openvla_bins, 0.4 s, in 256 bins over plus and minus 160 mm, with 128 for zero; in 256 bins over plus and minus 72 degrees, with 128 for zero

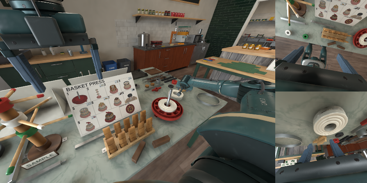R 387 -19 783, 34 24 91, -87 -28 40, 56. L -154 -29 218, 0 82 57, 86 -29 42, 110. Base. Camera 530, 0 -82 -57

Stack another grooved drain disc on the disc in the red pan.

135 140 151 128 128 128 130 128 128 128 128 128 128 255 128 128 128
